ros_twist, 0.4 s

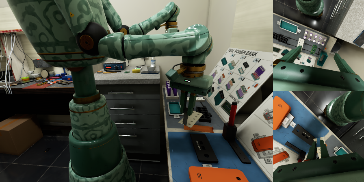R 404 -229 114, -4 5 -100, -73 67 7, 13. L 457 241 268, 0 0 -100, 0 100 0, 110. Base. Camera 250 -648 338, -1 94 -33, 100 -1 -6

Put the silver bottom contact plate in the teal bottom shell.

right_twist: {linear: {x: 0.023, y: 0.198, z: 0.001}, angular: {x: -0.02, y: 0.09, z: 0.68}}
right_gripper: {position: 0.007}
left_twist: {linear: {x: 0.000, y: 0.000, z: 0.000}, angular: {x: 0.00, y: 0.00, z: 0.00}}
left_gripper: {position: 0.110}
cmd_vel: {linear: {x: 0.000, y: 0.000}, angular: {z: 0.000}}
